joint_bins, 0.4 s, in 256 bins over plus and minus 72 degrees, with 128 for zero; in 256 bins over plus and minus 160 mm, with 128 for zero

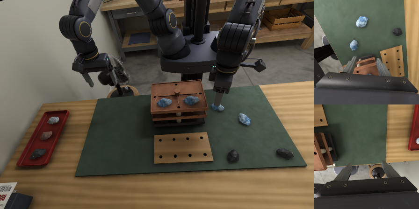R joints 26 14 -5 93 -18 63 -24, 391 -463 197, 0 0 -100, 1 -100 0, 90. L joints -42 47 -18 84 -6 60 99, 480 -16 162, 0 0 -100, 93 -37 0, 60. Torso joints 534. Base. Camera 875 -195 615, -64 -8 -77, 0 99 -11

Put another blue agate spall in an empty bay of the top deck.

128 128 128 128 128 128 128 209 154 125 140 141 113 112 61 115 128 128 128 128
